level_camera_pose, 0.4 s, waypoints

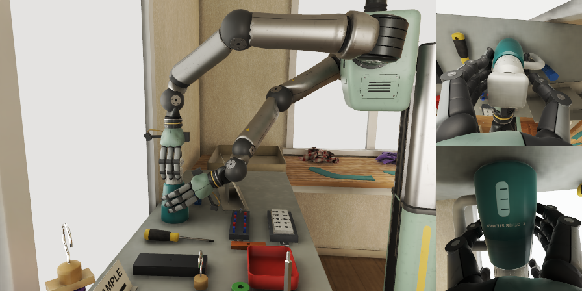R -151 364 1047, -88 45 12, -14 1 -99, 79, tips 0 -50 145, 23 48 146, 0 47 146, -23 47 146. L -146 270 1050, 0 100 -1, 12 1 99, 71, tips 0 45 145, 23 -43 147, 0 -43 147, -23 -43 147. Base. Camera 436, 0 17 99, 100 0 0
R462591512412545512486501401079t500500500i500500500m500500500r500500500 L464567513500600499512501599071t500500500i500500500m500500500r500500500 B500500500

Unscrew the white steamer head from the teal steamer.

R462591512412545512487500401059t500518499i500487499m500488500r500487500 L464568512500600499512501599047t500483500i500518500m500506500r500518500
